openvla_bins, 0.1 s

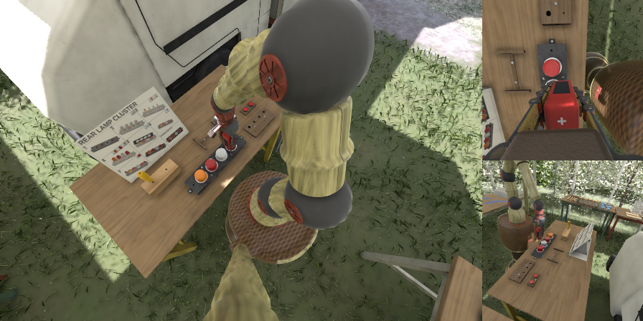R -58 -91 823, 1 39 92, 78 57 -25, 41. Base. Camera 896, 0 -39 -92

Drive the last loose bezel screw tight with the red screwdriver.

126 124 124 128 128 128 62 128 128 128
